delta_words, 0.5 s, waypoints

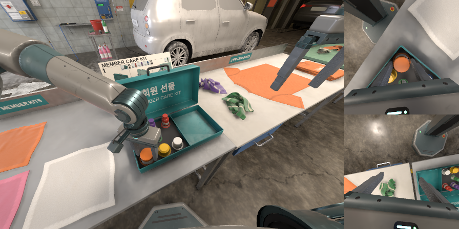R 392 189 325, 0 100 0, -99 0 -12, 128. L -103 446 217, 0 100 0, -96 0 27, 65. Base. Head -7 45. Camera 1350, 0 71 71, 100 0 0

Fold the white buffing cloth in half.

R right 0 tipaway 0 L up 11 tipaway 0 close 3 B500500500
